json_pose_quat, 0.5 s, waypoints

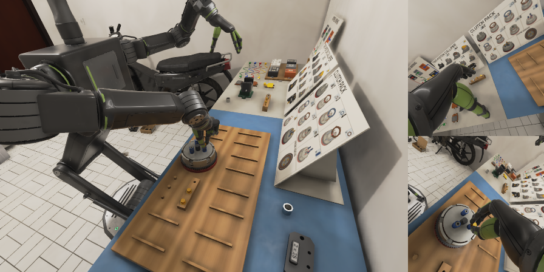R 478 -93 104, 0 0 -100, 4 100 0, 3, tips 13 39 124, 24 55 125, 6 59 126, -10 43 56, -22 41 51. L 495 292 317, 0 0 -100, -100 0 0, 96, tips 15 12 123, 21 -106 124, 4 -106 125, -13 -107 122, -28 -104 102. Base. Camera 625 -566 505, -23 77 -60, 97 24 -7
{"right": {"position": [0.478, -0.093, 0.104], "rotation": [0.002, 0.020, 1.000, 0.001], "gripper": 0.003, "thumb": [0.013, 0.039, 0.124], "index": [0.024, 0.055, 0.125], "middle": [0.006, 0.059, 0.126], "ring": [-0.010, 0.043, 0.056], "little": [-0.022, 0.041, 0.051]}, "left": {"position": [0.495, 0.292, 0.317], "rotation": [0.001, 0.707, -0.707, -0.001], "gripper": 0.096, "thumb": [0.015, 0.012, 0.123], "index": [0.021, -0.106, 0.124], "middle": [0.004, -0.106, 0.125], "ring": [-0.013, -0.107, 0.122], "little": [-0.028, -0.104, 0.102]}, "base": [0.000, 0.000, 0.000]}

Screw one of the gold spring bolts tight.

{"right": {"position": [0.478, -0.093, 0.103], "rotation": [0.005, 0.020, 1.000, -0.001], "gripper": 0.025, "thumb": [0.014, 0.028, 0.124], "index": [0.024, 0.068, 0.125], "middle": [0.006, 0.069, 0.125], "ring": [-0.010, 0.042, 0.060], "little": [-0.022, 0.040, 0.054]}, "left": {"rotation": [0.000, 0.707, -0.707, 0.000]}}
